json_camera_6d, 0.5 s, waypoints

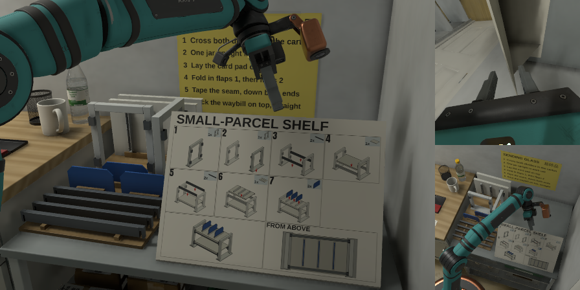R 116 -86 813, 28 94 -20, 19 16 97, 44. Base. Camera 509, -2 -93 -36
{"arm": {"position": [0.116, -0.086, 0.813], "rotation": [-0.941, 0.312, 0.133, 0.189, 0.155, 0.970], "gripper": 0.044}, "base": [0.000, 0.000, 0.000]}

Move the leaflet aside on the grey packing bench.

{"arm": {"position": [0.111, -0.028, 0.806], "rotation": [-0.941, 0.312, 0.133, 0.189, 0.155, 0.970], "gripper": 0.044}, "base": [0.000, 0.000, 0.000]}
